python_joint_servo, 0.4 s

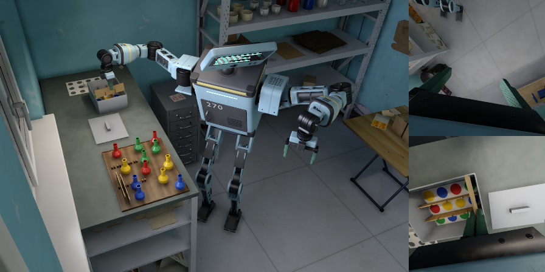R joints 111 127 -83 94 92 -98 8, 113 -719 168, -4 3 -100, 64 76 0, 2. L joints 20 111 12 112 113 -90 25, 378 456 262, 0 0 -100, 0 100 0, 110. Torso joints 440. Base. Camera 1674 485 1376, -72 -27 -64, -38 93 3
right.servo_j([1.931, 2.211, -1.443, 1.641, 1.608, -1.715, 0.134])
right.gripper.move(0.002)
left.servo_j([0.353, 1.934, 0.207, 1.962, 1.966, -1.574, 0.437])
left.gripper.move(0.110)
torso.move(0.440)
base.move(0.000, 0.000, 0.000)

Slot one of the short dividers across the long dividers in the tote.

right.servo_j([1.936, 2.221, -1.458, 1.505, 1.580, -1.710, -0.021])
right.gripper.move(0.000)
left.servo_j([0.354, 1.934, 0.207, 1.961, 1.966, -1.574, 0.437])
